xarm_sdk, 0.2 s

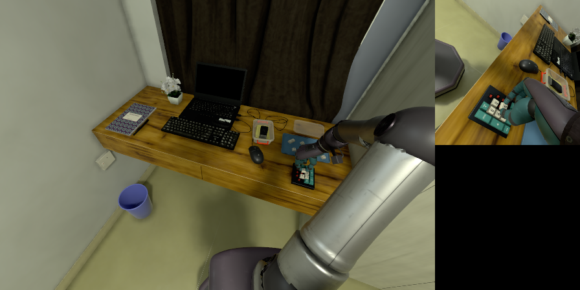R 473 -215 56, -8 -23 -97, 33 91 -24, 2, tips 15 34 125, 16 59 125, 7 44 66, -10 41 59, -21 40 54. Base. Camera 21 153 693, 68 1 -74, 1 -100 0
arm.set_servo_cartesian([473.1, -214.5, 56.4, -165.9, 0.0, 160.3])
arm.set_gripper_position(21)
arm.move_thumb(15.1, 33.9, 124.6)
arm.move_index(15.9, 58.9, 125.1)
arm.move_middle(6.9, 43.7, 66.1)
arm.move_ring(-9.6, 41.3, 58.9)
arm.move_little(-21.4, 40.3, 54.0)
base.move(0.0, 0.0, 0.0)

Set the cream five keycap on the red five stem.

arm.set_servo_cartesian([473.8, -214.8, 54.7, -165.9, 0.0, 159.3])
arm.set_gripper_position(0)
arm.move_thumb(15.7, 39.5, 122.6)
arm.move_index(16.3, 53.9, 123.6)
arm.move_middle(6.8, 43.6, 66.6)
arm.move_ring(-9.7, 41.1, 59.4)
arm.move_little(-21.1, 40.3, 54.1)
